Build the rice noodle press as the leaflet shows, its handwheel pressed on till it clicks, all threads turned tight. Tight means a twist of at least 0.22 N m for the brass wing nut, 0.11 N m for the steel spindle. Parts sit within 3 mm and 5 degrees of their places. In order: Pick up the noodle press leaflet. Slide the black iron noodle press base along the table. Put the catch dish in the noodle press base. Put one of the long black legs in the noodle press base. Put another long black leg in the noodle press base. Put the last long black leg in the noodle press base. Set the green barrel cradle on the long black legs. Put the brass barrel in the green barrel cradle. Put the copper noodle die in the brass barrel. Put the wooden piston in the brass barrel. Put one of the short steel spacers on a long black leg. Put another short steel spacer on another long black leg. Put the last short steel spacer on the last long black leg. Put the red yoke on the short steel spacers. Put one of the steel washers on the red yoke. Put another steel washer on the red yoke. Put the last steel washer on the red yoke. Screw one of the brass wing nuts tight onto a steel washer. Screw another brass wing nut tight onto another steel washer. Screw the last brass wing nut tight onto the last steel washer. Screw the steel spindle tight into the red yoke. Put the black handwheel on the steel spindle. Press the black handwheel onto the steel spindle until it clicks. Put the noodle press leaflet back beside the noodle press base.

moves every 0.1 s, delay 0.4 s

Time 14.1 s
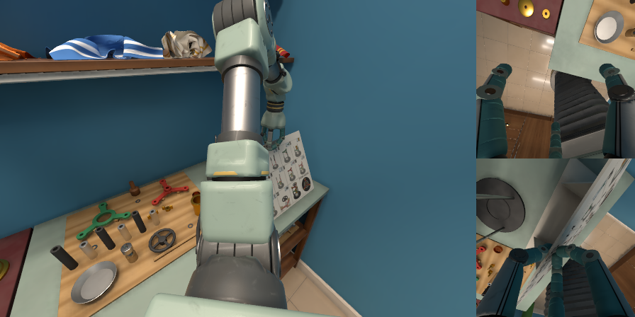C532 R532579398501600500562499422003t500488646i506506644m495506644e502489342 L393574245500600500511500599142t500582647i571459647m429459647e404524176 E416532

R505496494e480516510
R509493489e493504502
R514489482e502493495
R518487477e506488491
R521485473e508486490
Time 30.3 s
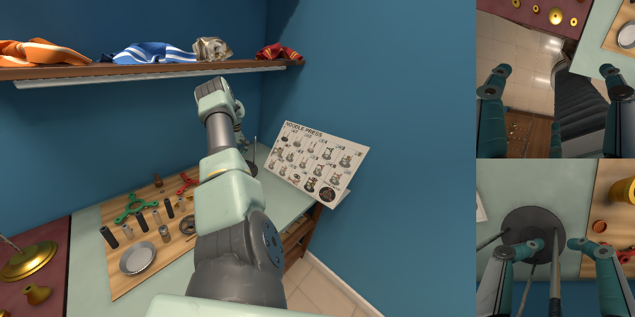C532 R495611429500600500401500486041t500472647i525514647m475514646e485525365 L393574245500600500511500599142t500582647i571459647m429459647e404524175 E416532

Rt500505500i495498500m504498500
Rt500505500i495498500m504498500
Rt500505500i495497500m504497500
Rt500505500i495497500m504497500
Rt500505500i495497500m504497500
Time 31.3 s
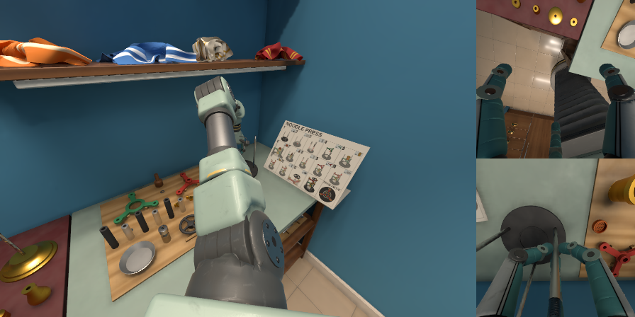C532 R495611429500600500401500486011t500487647i511507647m487507647e485524365 L393574245500600500511500599142t500582647i571459647m429459647e404524175 E416532

Rt500516492i481489487m517491488
Rt500526484i468482474m528484476
Rt500527483i467481471m530483474
Rt500525483m529483475
hold
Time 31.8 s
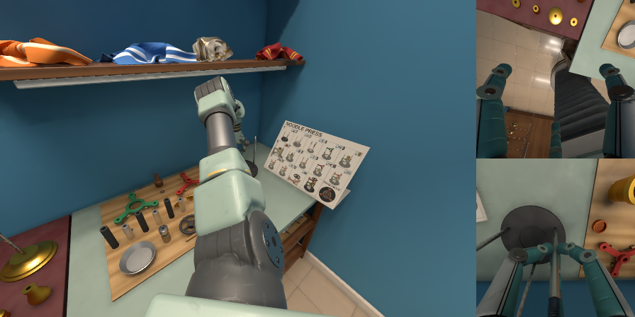C532 R495611429500600500401500486007t500487647i509505647m491505647e485524365 L393574245500600500511500599142t500582647i571459647m429459647e404524175 E416532

Rt500525484
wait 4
R501497499
hold
hold
R501493499
R501490499
R501486499
R501483498501499500500t500528481i465479466m531480470
R504482494501496500500t500530477i462477460m534478464
R508482489501492500500t500533474i460476455m538477459
R514485480501487500500m538478459
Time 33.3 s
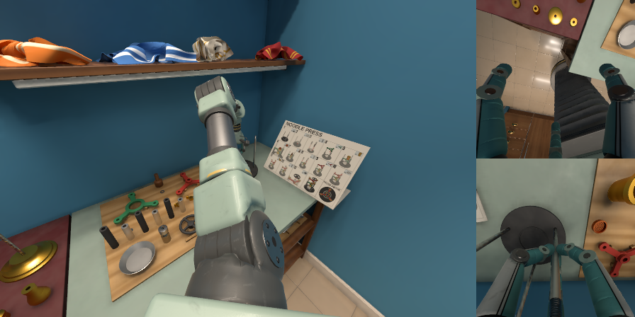C532 R495611429500600499401500486003t500490646i508505647m492505646e485524364 L393574245500600500511500599142t500582647i571459647m429459647e404524175 E416532

R518486473501483500500e504477490
R522478466501480500500
R525478462501479500500
R527478459501478500500
R530484457500478500500
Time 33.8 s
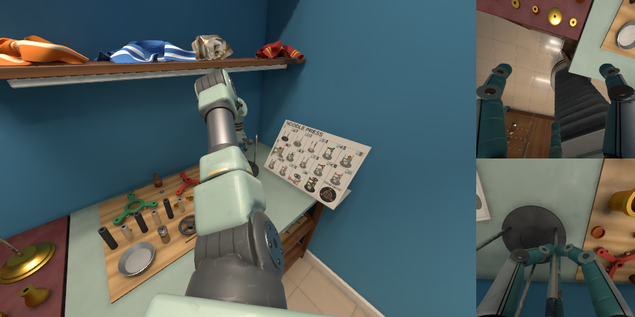C533 R498609425500600499403500476003t500490646i506504646m491505646e486520361 L393574244500600499511501599142t500582647i571459647m429459647e404524173 E416532

R531486458500479500500
R532487458500480500500
R532487458501482500500
R532487457501483500500
R532486457500485500500
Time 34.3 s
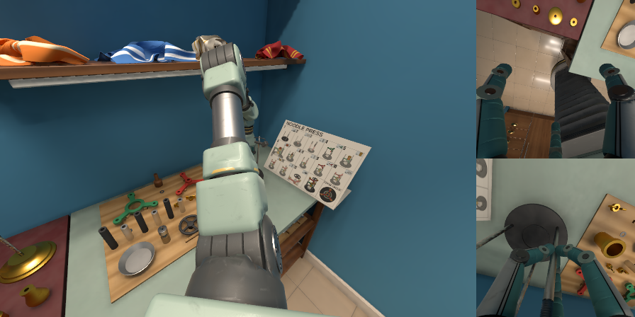C532 R509607411500600500415500448003t500489646i505504646m490504646e492507355 L393574243500600500511500599142t500582647i571459647m429459647e404524173 E416532

R532486458500486500500
R531486460500488500500
R528487464500490500500
R523487470500493499500
R517489477500495499500
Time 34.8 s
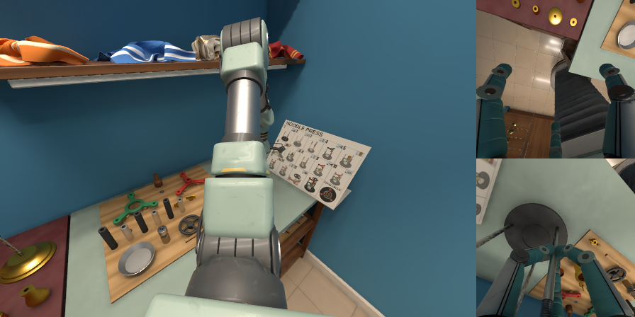C533 R522607395500600500430500428003t500489646i505504646m490504646e504497348 L393574244500600499511501599142t500582647i571459647m429459647e403524173 E416532

R511490484
R507493489
R505495490
R504496491
R504497492
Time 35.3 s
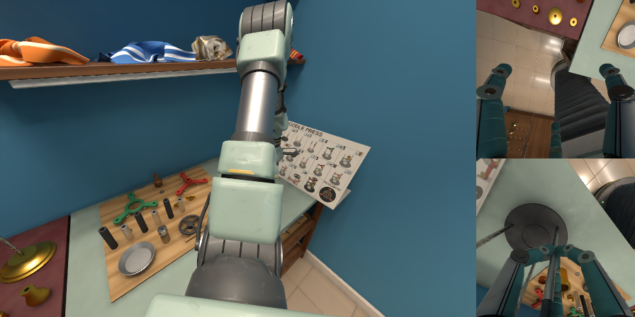C532 R531607384500600500439500420003t500489646i505504646m490504646e513492342 L393574244500600500511500599142t500582647i571459647m429459647e403524173 E416532

R503498494
hold
R502494498
hold
hold
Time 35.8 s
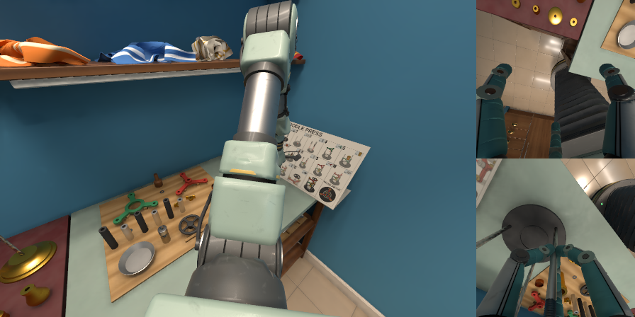C532 R532609381500600499440500420003t500490646i505505646m491505646e515493343 L393574244500600500511500599142t500582647i571459647m429459647e403524174 E416532

R501495499
R501505499t500527482i468480470m532482471
R500506499t500510495i487492492m513493493
Rt500499500i500500499m499500500
Rt500497500i501500499m498500500
R500503500t500497500i501501499m497501500
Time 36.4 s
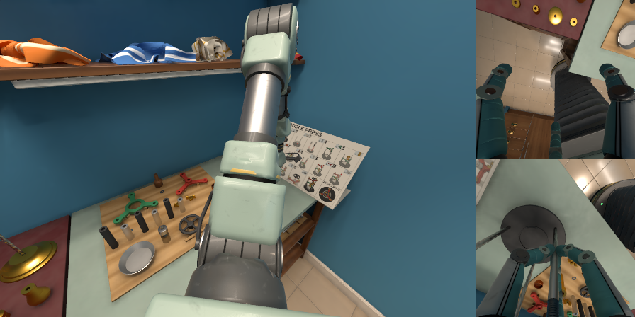C532 R532610381500600499440500420003t500490646i506505646m491505646e515493344 L393574245500600500511500599142t500582647i571459647m429459647e403524175 E416532

Rt500496500i502501499m496501500
Rt500488500i512506499m489506500
Rt500488500i516507499m489506500
Ri513506499
Ri505502500
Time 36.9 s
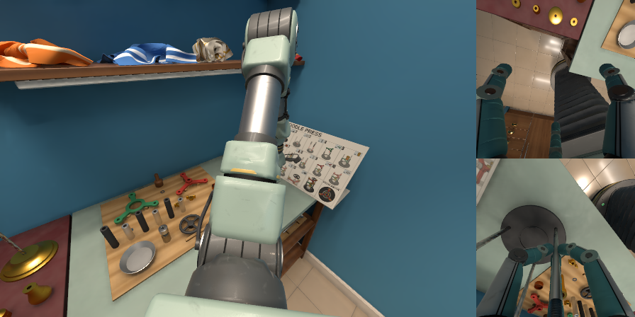C532 R533611382500600500440500420009t500487646i510507647m489507647e516494346 L393574245500600500511500599142t500582647i571459647m429459647e403524176 E416532

R501497498i500500501
R501487499
R501475499
R501459499i499499500
R500449498
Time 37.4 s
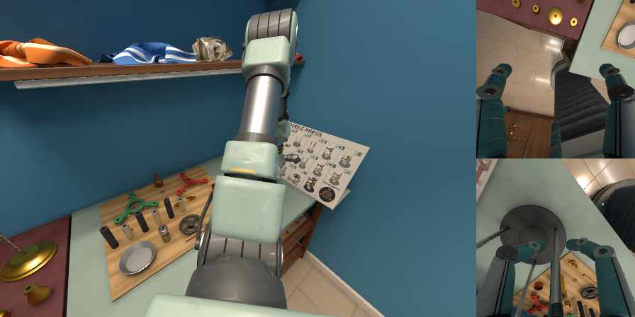C532 R532612382500600500440500420037t500474646i524514646m478513647e516495346 L393574245500600500511500599142t500582647i571459647m429459647e403524176 E416532

R501447498e476478478
R501452498e458486489
R501462499e451496499
R500472500e456501504
R500484501e474503503
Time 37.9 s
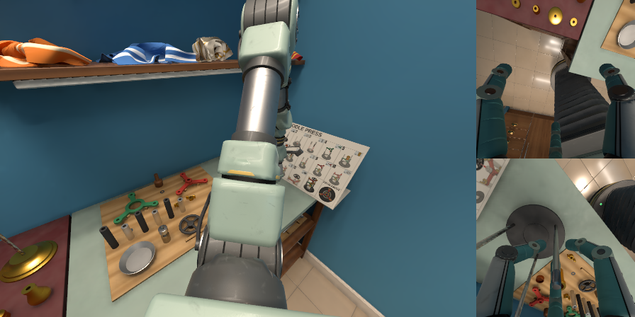C532 R533601382500600500440500420036t500474646i523513647m477513647e513489340 L393574245500600500511500599142t500582647i571459647m429459647e403524176 E416532

Re488502502
hold
hold
hold
hold
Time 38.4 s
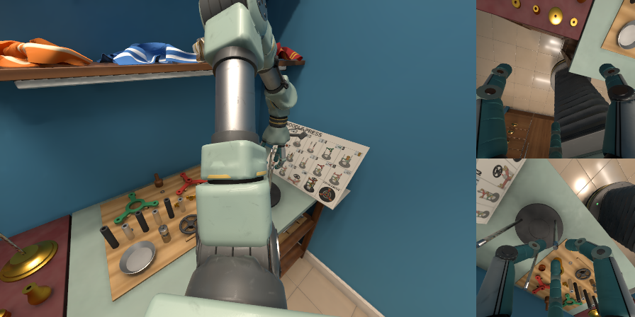C532 R532587382500600500440500420036t500474646i523513647m477513647e498485337 L393574245500600500511500599142t500582647i571459647m429459647e404524176 E416532

hold
hold
R501500499
hold
hold
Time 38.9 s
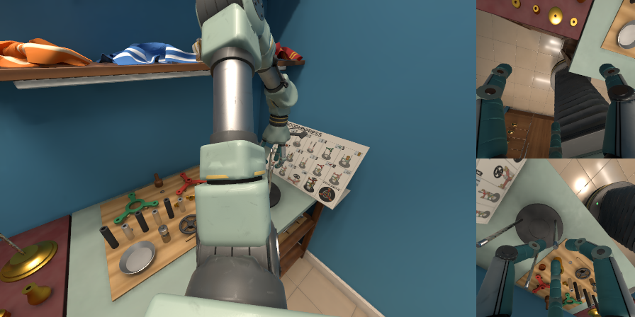C532 R532586382500600500440500420036t500474646i523513647m477513647e497485337 L393574245500600500511500599142t500582647i571459647m429459647e403524176 E416532

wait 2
R501496499 L501496499
R501489499e498492501 L501490499e500491502
R501480499e498483501 L501481499e500482502
R501473499e498475501 L501474499e500475502
R501473498e498474502 L501473498e499475502
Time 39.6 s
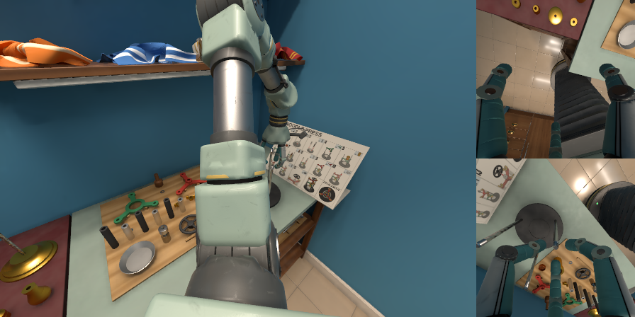C532 R532586382500600500440500420036t500474646i523513647m477513647e497486337 L393574245500600500511500599142t500582647i571459647m429459647e404524176 E416532

R501479498e499480502 L502480498e499481502
Re499489502
L501496499
hold
hold
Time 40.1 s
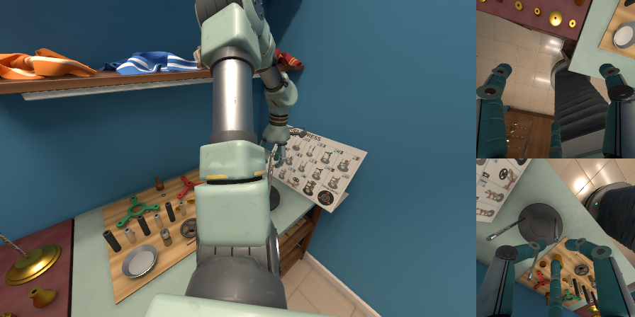C532 R532585382500600500440500420036t500474646i523513647m477513647e497485337 L393573245500600500511500599142t500582647i571459647m429459647e404523176 E416532

hold
hold
hold
R500500497499500501500
R496504494497500503500
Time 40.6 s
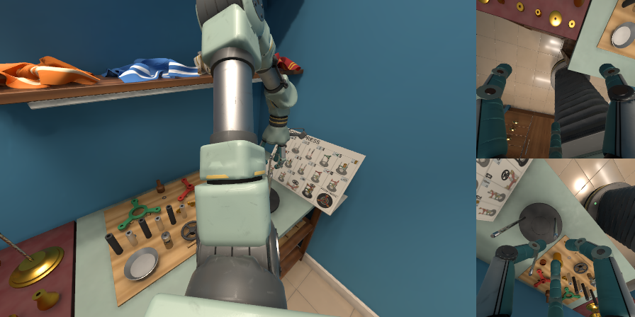C532 R532586382500600500440500420036t500474646i523513647m477513647e497486337 L393574245500600500511500599142t500582647i571459647m429459647e404524176 E416532

R491509488494499505500e508502504
R485514481490498508500e513503504
R480517475487497510500e519504505
R474519468483496512500e523507507
R470519462480494514500e527508508
R466518456477492515500e532511509
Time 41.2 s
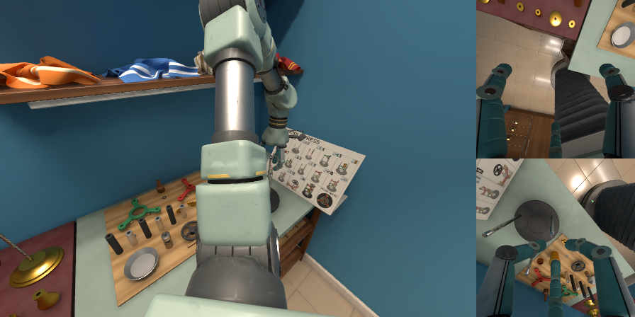C532 R530588380497600496440494420036t500474646i523513647m477513647e498486338 L393574245500600500511500599142t500582647i571459647m429459647e404524176 E416532

R464515451475490515500e535514511
R463512447472487515500e538519512
R463506445471484514500e539523514
R466502444471481513500e540528515
R470497445473478511500e539532516
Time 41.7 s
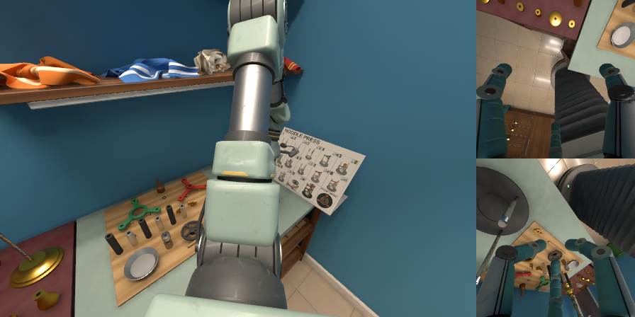C532 R518596364480593468451463422036t500474646i523513647m477513647e509488340 L393574245500600500511500599142t500582647i571459647m429459647e404524176 E416532

R475494448475475509500e538536517
R480491453479471508500e535540518
R486490461485468506500e531543519
R491491470491467504500e526545519
R494493480498466503500e521547519
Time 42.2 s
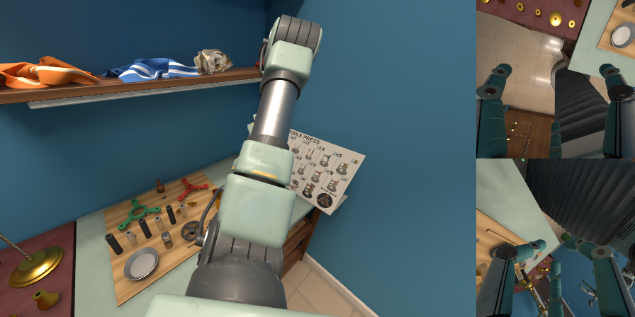C532 R503598340478567429480426436036t500474646i523513647m477513647e525497345 L393574245500600500511500599142t500582647i571459647m429459647e403524176 E416532

R494495490505468502500e516547518
R492497499513470503500e511546517
R489498506519474504500e507544516
R485498513524478505500e502543516
R481497517527484506500e498540515
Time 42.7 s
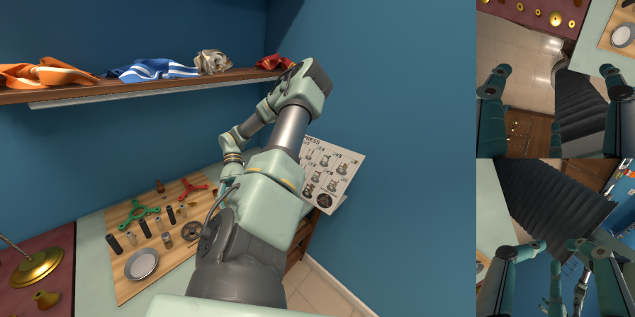C532 R498594326512553416512415448036t500474646i523513647m477513647e539515352 L393574245500600500511500599142t500582647i571459647m429459647e403524176 E416532

R478494520529489508500e495535513
R475491521530494510500e492531512
R473488521529498512500e490527511
R473485520527501513500e489526511
R474483518525504514500e489521509
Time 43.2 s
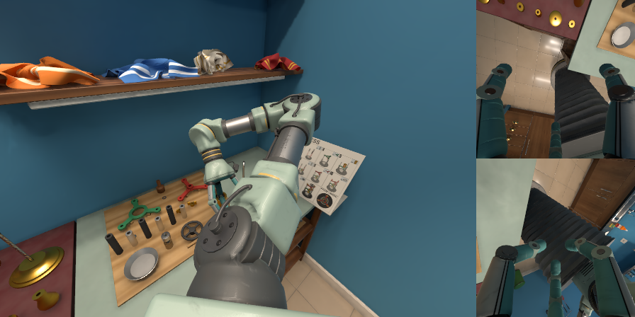C532 R492594331533576444537435434036t500474646i523513647m477513647e542533358 L393574245500600500511500599142t500582647i571459647m429459647e403524176 E416532

R477481516522506514500e489519508
R480481513519507513500e489515507
R483482510515507512500e490512506
R486485508512506510500e491508505
R490488505508504508500e494505503
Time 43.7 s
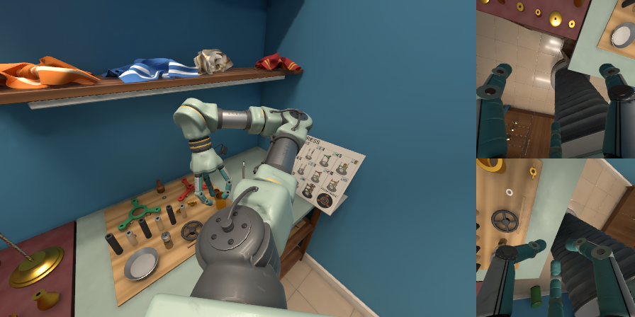C532 R481590341518596480545474415036t500474646i523513647m477513647e539545363 L393574245500600500511500599142t500582647i571459647m429459647e404524176 E416532

R494491503505503505500e495502502
Re497501501
hold
hold
hold
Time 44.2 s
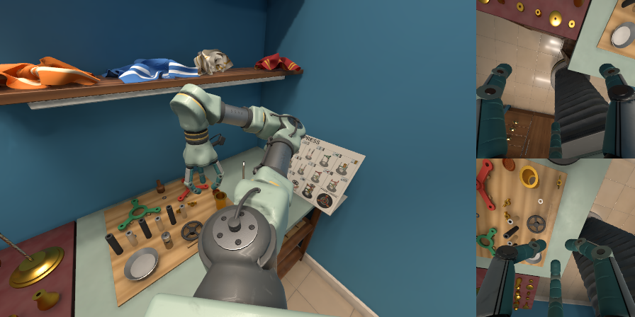C532 R473584346502600498540498408036t500474646i523513647m477513647e536550365 L393574245500600500511500599142t500582647i571459647m429459647e404524176 E416532

hold
hold
hold
R502498499
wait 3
R492506494t500497500i502501500m498502500
R481514489t500489500i510506500m490506500
R465525483t500481500i517510500m483510500
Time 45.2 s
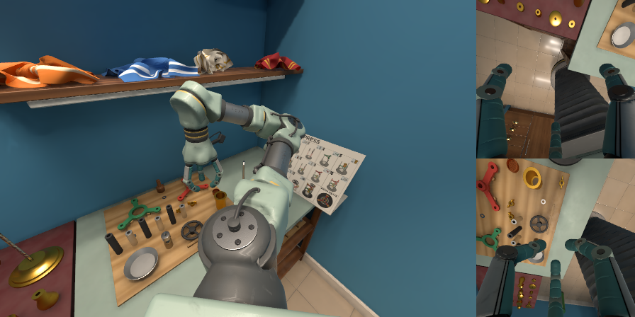C532 R473582347500600499539499408036t500474646i523513647m477513647e536549365 L393573245500600500511500599142t500582647i571459647m429459647e404524176 E416532

R454533479t500476500i521512500m479512500
R446540475t500474500i523513500m477513500
R443544472t500476500i522513500m478513500
R443546470
R444547470
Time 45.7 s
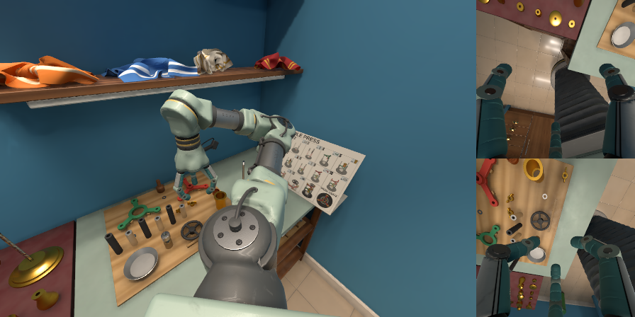C532 R466588344501600500539499408064t500459647i534520647m466520647e529551367 L393573245500600500511500599142t500582647i571459647m429459647e403524176 E416532

R445549470e430517499
R446551471
R450553472
R456553475
R465550480
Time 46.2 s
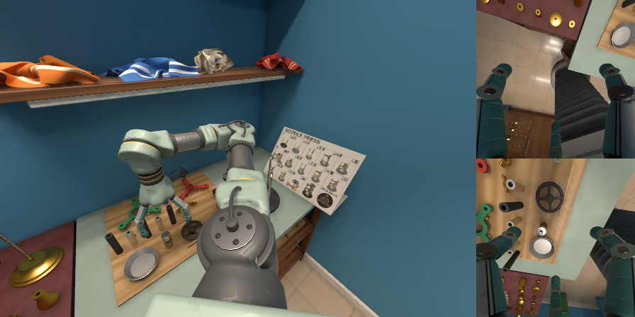C532 R442607332501600500539499408121t500431647i559534647m441534647e501556372 L393574245500600500511500599142t500582647i571459647m429459647e404524176 E416532

R474544485
R485535491
R493526495
R498515498501500501500
hold
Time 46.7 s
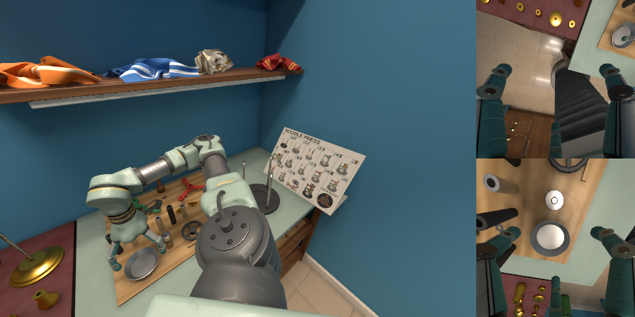C532 R422630322501600499539499408122t500431647i559534647m441535647e476567369 L394574245500600500511500599142t500582647i571459647m429459647e404524176 E416532

hold
hold
hold
hold
hold
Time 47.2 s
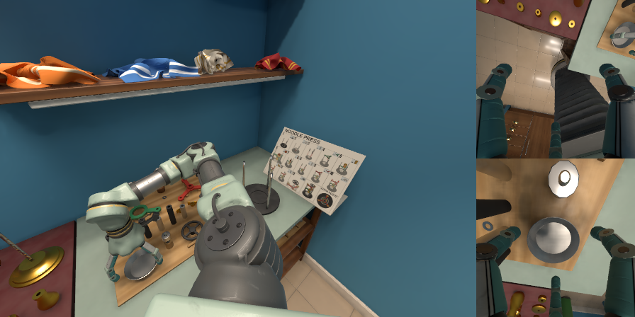C532 R419640320500600500539500408122t500431647i559534647m441535647e471572366 L394574245500600500511500599142t500582647i571459647m429459647e404524176 E416532

R500509500
R499519501
R499525501
R499522501
R500514499
R501506499
hold
Rt500506500i498499500m502498500
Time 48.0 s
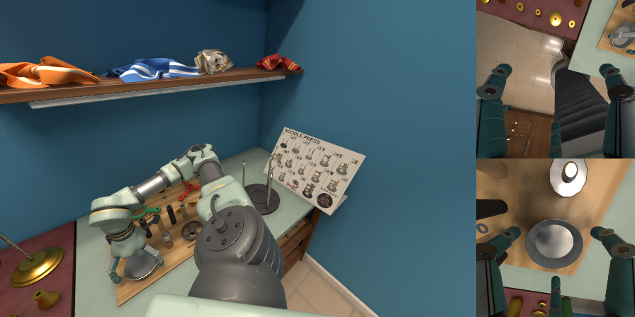C532 R419645321500600500539500408122t500431647i559534647m441535647e471575366 L394574245500600500511500599142t500582647i571459647m429459647e404524176 E416532

Rt500514500i491495500m509494500
Rm509494500
Rt500507500i491495500m509495500
Rt500503500i491495500m510495500
Rt500502500i491494500m510495500
